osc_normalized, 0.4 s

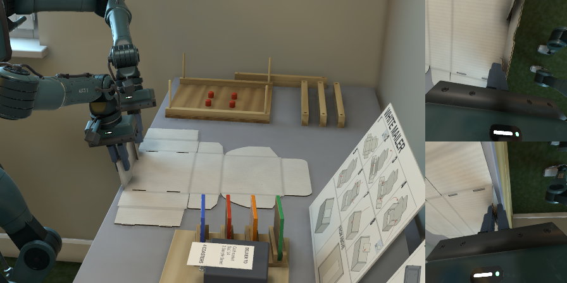R 444 -75 852, 20 16 -97, -98 -2 -20, 8. L 452 72 859, 20 -30 -93, -98 0 -21, 0. Base. Camera 801 -1561 1575, -9 91 -40, 99 11 2

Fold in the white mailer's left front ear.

[0.000, 0.000, 0.000, 0.000, 0.000, 0.000, 1.00, 0.058, 0.046, 0.010, 0.000, 0.000, 0.000, 1.00, 0.000, 0.000, 0.000]
